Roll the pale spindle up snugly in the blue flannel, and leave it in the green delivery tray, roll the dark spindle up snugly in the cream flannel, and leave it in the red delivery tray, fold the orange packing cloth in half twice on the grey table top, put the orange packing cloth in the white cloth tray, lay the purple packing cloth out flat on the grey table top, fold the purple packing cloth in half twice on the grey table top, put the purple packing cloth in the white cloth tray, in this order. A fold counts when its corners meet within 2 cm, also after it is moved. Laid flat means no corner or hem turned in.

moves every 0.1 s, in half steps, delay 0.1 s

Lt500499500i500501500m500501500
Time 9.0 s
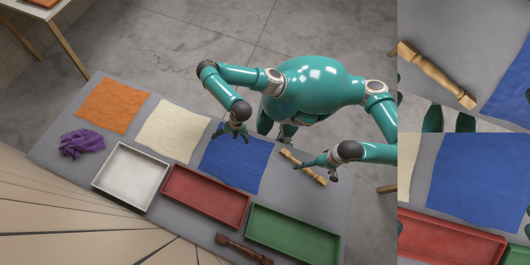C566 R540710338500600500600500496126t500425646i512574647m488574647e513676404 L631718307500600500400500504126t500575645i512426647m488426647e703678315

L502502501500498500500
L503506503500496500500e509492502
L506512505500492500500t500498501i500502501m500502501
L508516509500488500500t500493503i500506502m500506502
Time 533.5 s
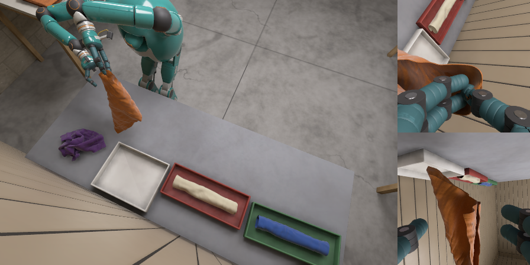C566 R373727430564528428575500566077t500453646i512547647m488547647e284706525 L414657386536554424509417445000t500506646i512497647m488497648e465643440

R499496489500488500500
R496498489500488500500t500499500
R493496487502488501500t500499500
R487492484502486501500t500506500i500495500m500495500
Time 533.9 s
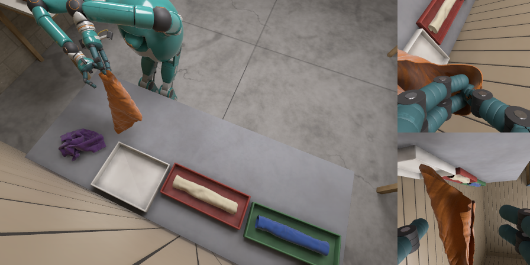C566 R372726427570528435568500573075t500453646i512545647m488545647e287687520 L414657386536554424509417445000t500506646i512497647m488497648e465643440

R489496486503484503500t500504500i500496500m500496500
R488494483502480504500t500504500i500496500m500496500
R489492481502478501500t500503499i500497499m500497499
R489492481502478501500t500502500
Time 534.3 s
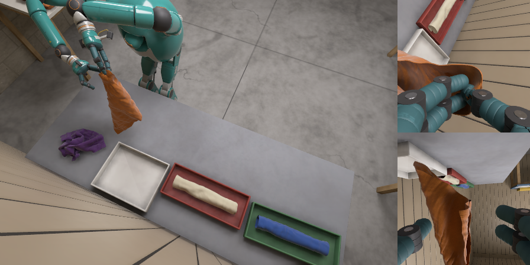C566 R370724424578529445558501582067t500457646i512541647m488541647e295669514 L414657386536554424509417445000t500506646i512497647m488497648e465643440

R491494482502480501500t500503500i500497500m500497500
R493494487502486501500t500508500i500494500m500494500
R495498491502490501500t500502500i500499500m500499500
R498498496t500499500
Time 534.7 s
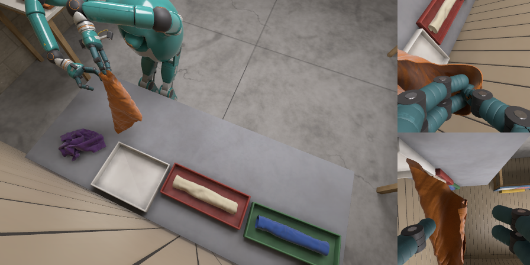C566 R368723421584531456546500589056t500463645i512537647m488537647e301665507 L414657386536555424509417445000t500506646i512497647m488497648e465643440

Rt500497500
hold
hold
R505500497t500501500i500499500
R511498493500498500500
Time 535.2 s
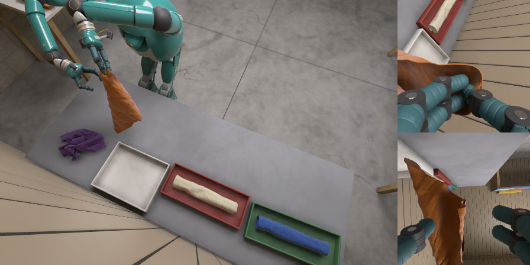C566 R368723421585531457545500589060t500461645i512538646m488538646e302664506 L414657386536555424509417445000t500506646i512497647m488497648e465643440

R517496488500496500500t500504500i500497500m500497500
R520496485498496499500t500503500i500497500
R525496482498496499500t500505500i500496500m500496500
R529494480498496499500t500502500
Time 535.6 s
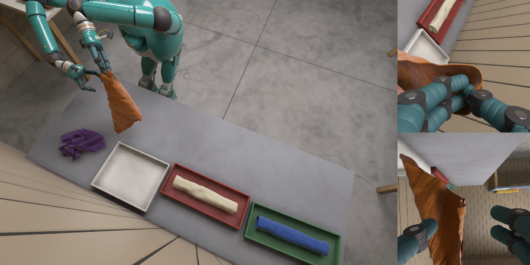C566 R372722418586530459543500590054t500464645i512535646m488536646e304665503 L414657386536555424510417445000t500506646i512497647m488497648e465643440

R532494480498496499500t500504500m500497500
R530494478497496500500t500508498i500494499m500494499
R530496478497496500500t500502500i500498500m500498500
R529494480498496499500t500506499i500495499m500495499
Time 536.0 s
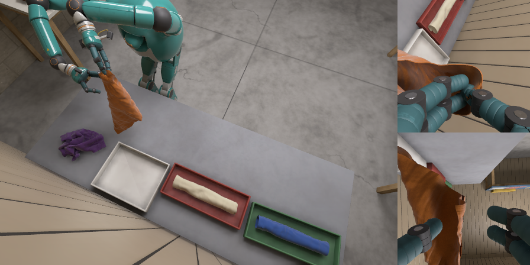C566 R378721413587530461540501592044t500470645i512531646m488531646e308666498 L414657386536555424510417445000t500506646i512497647m488497648e465643440

R529494480498496499500t500500501i500500501m500500501
R530494478498494499500t500505500i500497500m500497500
R530496478t500500501i500500501m500500501
R532494480498496499500t500505499i500496499m500496499
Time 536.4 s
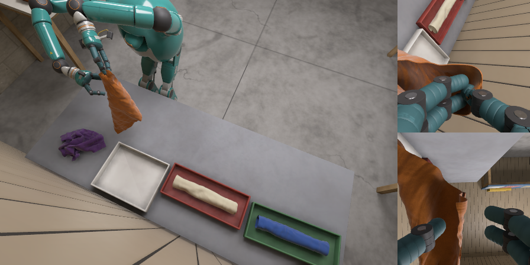C566 R385720409589529465536502593039t500473645i512529646m488529646e312667493 L414657386536555424509417445000t500506646i512497647m488497648e465643440

R528494481498496499500t500499500i500498500m500498500
R523496485500496500500t500503500i500498500m500498500
R517496488t500498501m500499501
R512498492498498499500i500499500
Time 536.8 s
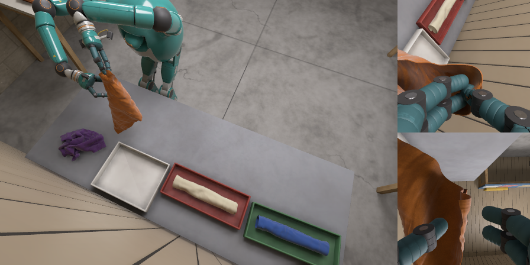C566 R391719405590528467534502594035t500475645i512527646m488527646e317669488 L414657386536555424509417445000t500506646i512497647m488497648e465643440

R507498495m500499500
R501500498500500500500t500499500
hold
hold
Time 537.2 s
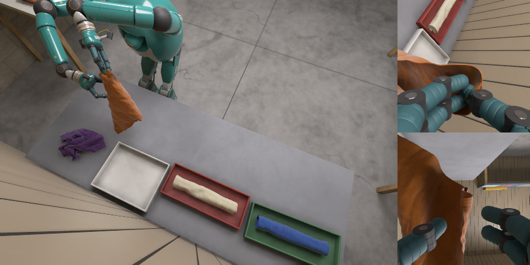C566 R392718404590528468533502594036t500473646i512526646m488526647e318670487 L414657386536555424509417445000t500506646i512497647m488497648e465643440

R503500500
R505502497t500501500e510494498
R510502498i500499500m500499500e511494496
R513504497i500501500m500499500e508502493
R514500496t500504499i500498500m500497500
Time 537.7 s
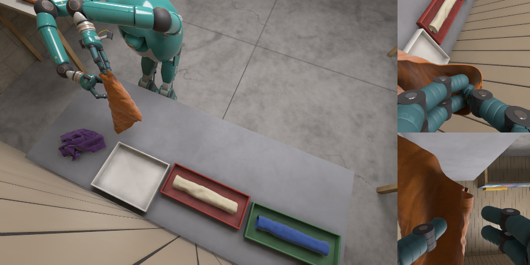C566 R393719404590528468533502594035t500473646i512526646m488526647e320669486 L414658386536555424509417445000t500506646i512497647m488497648e465644440

R517508495t500501500m500499500
R518504494t500503499m500498500
R519506495t500499500i500501500m500500501
R518504497i500499500m500499500
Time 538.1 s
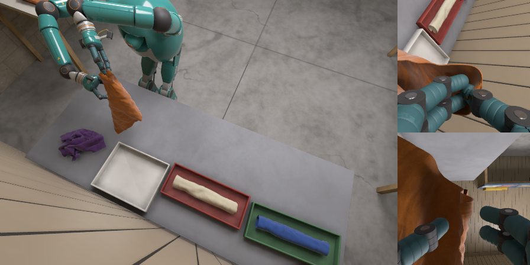C566 R396719403590528468533503594032t500476645i512525646m488524646e321670485 L414657386536555424510417445000t500506646i512497647m488497648e465644440

R517504495i500501501
R514504496t500503500i500498500m500497499
R514504496t500501500m500499500
R510504498t500502499i500497499m500498499
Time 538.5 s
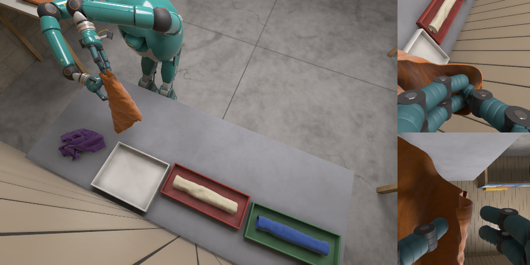C566 R400720402590528468533502594031t500475645i512525647m488523647e323671483 L414657386536555424510417445000t500506646i512497647m488497648e465644440

R507502498t500499500i500499500m500501500
hold
Rt500499501
hold
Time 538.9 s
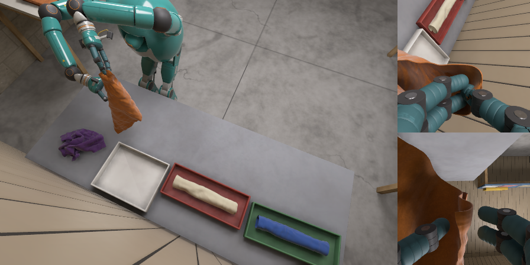C566 R402721401590528467533502594030t500476646i512523646m488523646e324672483 L414657386536555424509417445000t500506646i512497647m488497648e465644440

hold
Rt500502500i500498500m500499500
Rt500506498i500496499m500496499
Rt500502500i500499500m500499500
Rt500505498i500496499m500496499
Rt500498501i500501501m500501501
Rt500503500i500497500m500498500
Rt500501501i500498501m500499501
Rt500502499i500497499m500498499
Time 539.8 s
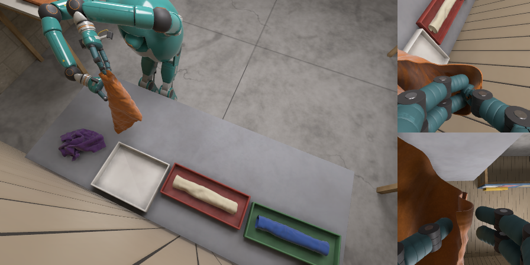C566 R402721401590528467533503594022t500481645i512520646m488520646e324671483 L414657386536555424510417445000t500506646i512497647m488497648e465644440

Rt500507497i500494498m500494498
Rt500501500i500499500m500499500
R502500501t500503500i500497500m500498500
Rt500496502i500502501m500503501
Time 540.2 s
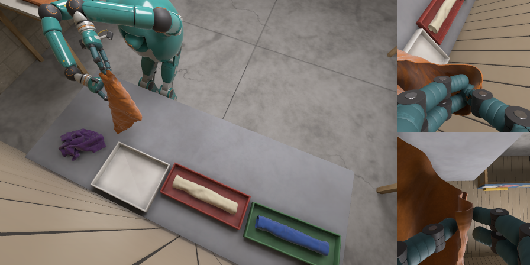C566 R402721401590528467533503594014t500485643i512515645m488516645e324671483 L414657386536555424510417445000t500506646i512497647m488497648e465644440

R500500500t500502500i500497500m500498500
Rt500499501i500500501m500499501
Rt500502500i500498500m500499500
Rt500507498i500495498m500495499
Rt500499500i500499500m500501500
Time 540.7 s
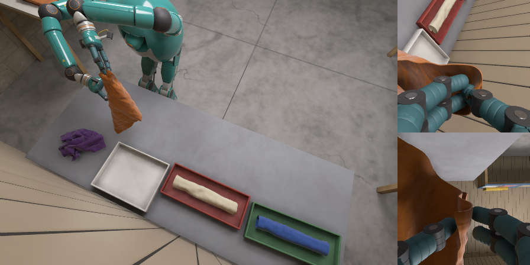C566 R402721401590528467533503594014t500484645i512515646m488516646e324671483 L414657386536555424510417445000t500506646i512497647m488497648e465644440

Rt500502500i500498500m500498500
Rt500498502i500501501m500499501
Rt500502500i500499500m500498500
Rt500499501i500500501m500499501
Rm500499500
Rt500501500i500499500
Rt500506498i500496498m500496498
Rt500502499i500498499m500499499
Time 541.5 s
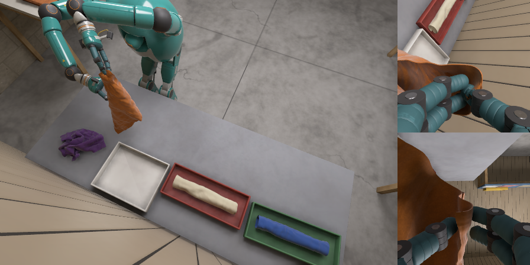C566 R402721401590528467533503594010t500486645i512513647m488514647e324672483 L414657386536555424510417445000t500506646i512497647m488497648e465644440

Rt500505498i500495499m500496499
Rt500502501i500497501m500498501
Rm500498501
Rt500502502i500497501m500497501
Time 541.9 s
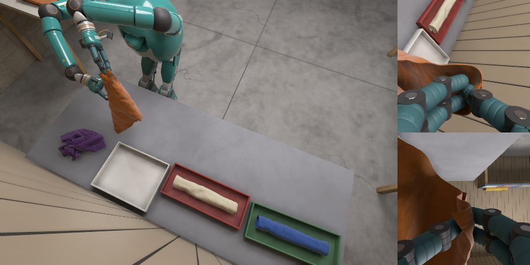C566 R402721401590528467533503594001t500491644i512508646m488510646e324672483 L414657386536555424510417445000t500506646i512497647m488497648e465644440

Rt500503500i500495500m500496500
Rt500505500i500495500m500495500
Rt500505500i500494500m500495500
Rt500506500m500495500
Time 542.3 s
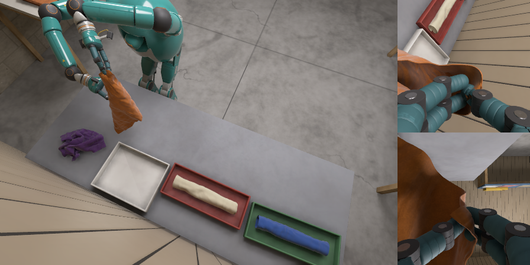C566 R402721401590528467533503594000t500493646i512506647m488507647e324672483 L414657386536555424510417445000t500506646i512497647m488497648e465644440

Rt500501499m500494499
Rt500507497i500493497m500495498
Rt500513494i500488495m500491496
Rt500518492i500486493m500488494
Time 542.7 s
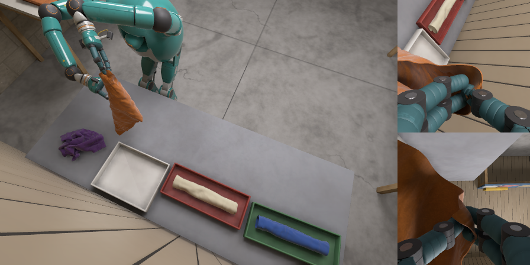C566 R402721401590528467533503594000t500492647i512505649m488505648e324672483 L414657386536555424509417445000t500506646i512497647m488497648e465644440

hold
Ri500486493
Rt500516492
hold
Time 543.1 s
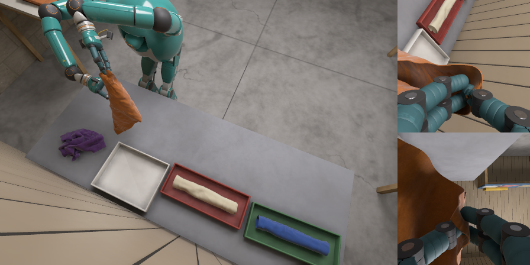C566 R402721401590528467533503594000t500494647i512504648m488505647e324672483 L414657386536555424509417445000t500506646i512497647m488497648e465644440

hold
hold
hold
hold
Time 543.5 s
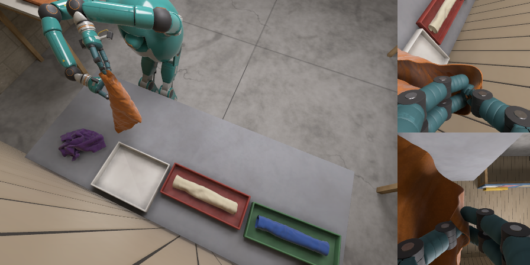C566 R402721401590528467533503594000t500494647i512504648m488505647e324672483 L414657386536555424509417445000t500506646i512497647m488497648e465644440

hold
hold
hold
hold
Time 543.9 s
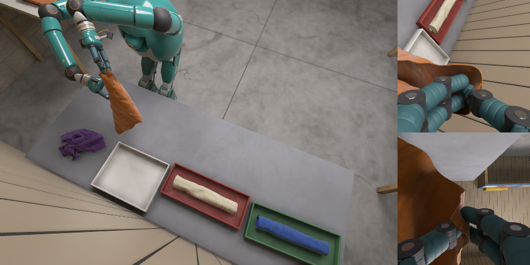C566 R402721401590528467533503594000t500494647i512504648m488505647e324672483 L414657386536555424509417445000t500506646i512497647m488497648e465644440

hold
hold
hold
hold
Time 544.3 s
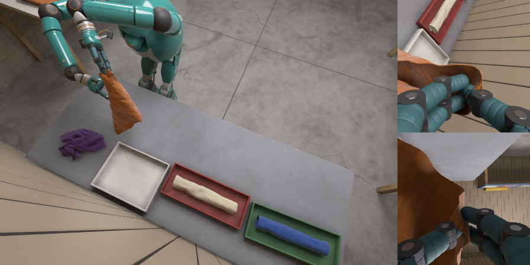C566 R402721401590528467533503594000t500494647i512504648m488505647e324672483 L414657386536555424509417445000t500506646i512497647m488497648e465644440

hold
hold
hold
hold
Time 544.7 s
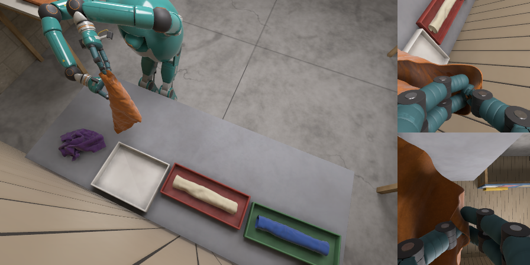C566 R402721401590528467533503594000t500494647i512504648m488505647e324672483 L414657386536555424509417445000t500506646i512497647m488497648e465644440

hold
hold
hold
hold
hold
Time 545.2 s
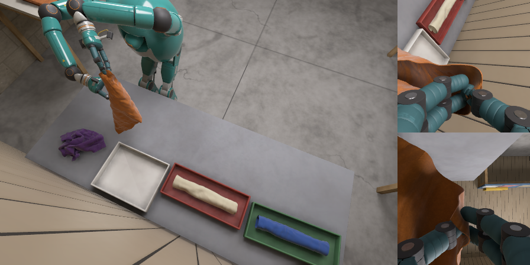C566 R402721401590528467533503594000t500494647i512504648m488505647e324672483 L414657386536555424509417445000t500506646i512497647m488497648e465644440

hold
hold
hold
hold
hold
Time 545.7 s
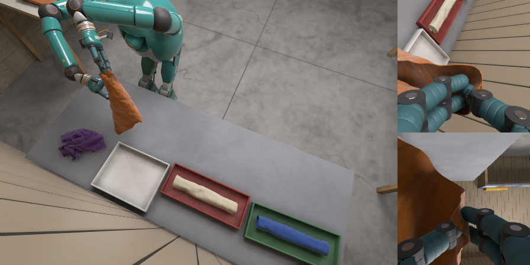C566 R402721401590528467533503594000t500494647i512504648m488505647e324672483 L414657386536555424509417445000t500506646i512497647m488497648e465644440

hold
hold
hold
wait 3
R502500501e482518503 Le501500498
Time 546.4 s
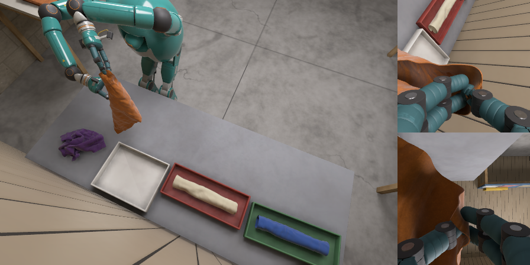C566 R402721401590528467533503594000t500494647i512504648m488505647e324672483 L414657386536555424509417445000t500506646i512497647m488497648e465644440

Re468536508
Re469540506
R500500500e473544504
Re475544506
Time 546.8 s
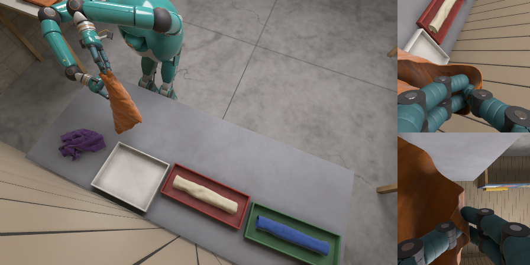C566 R402721402590528467533503594000t500494647i512504648m488505647e319678483 L414657386536555424509417445000t500506646i512497647m488497648e465644440

Re478546505
R498500499498500499500e483546502
Re486544501
Re486544504
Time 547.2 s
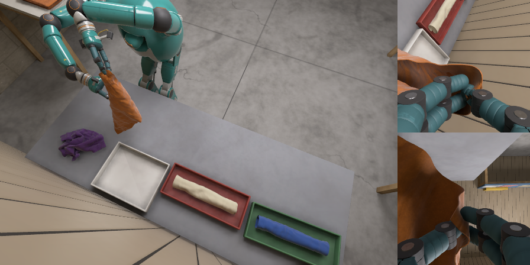C566 R402721402590528467533502594000t500494647i512504648m488505647e315687484 L414657386536555424509417445000t500506646i512497647m488497648e465644440

Re489544504
R502498501e492546504
R502498501e495548503
Re497550503
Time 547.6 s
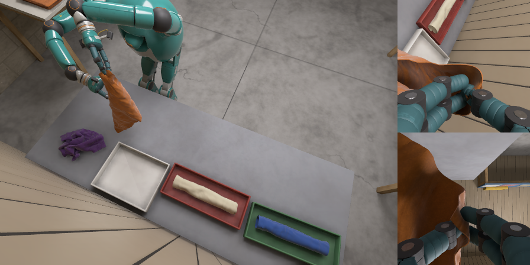C566 R402721402590528467533503594000t500495647i512504648m488505647e313696485 L414657386536555424509417445000t500506646i512497647m488497648e465644440

R500500500e500552503
Re504554501
Re507556501
R500498500498500499500e512556502
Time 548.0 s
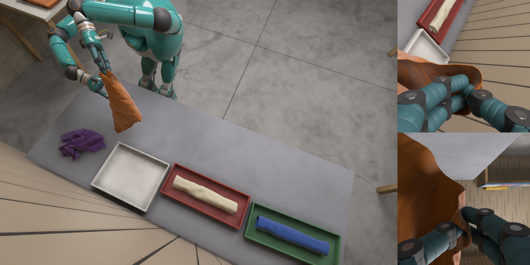C566 R402721402590528467533503594000t500495647i512504648m488505647e313707485 L414657386536555424509417445000t500506646i512497647m488497648e465644440

Re516558503
R494498501499502502500e510542503
R489502504501502506500e499520504 L500504500502504501500
R481496508498504509500e484494510 L500504500502506501500
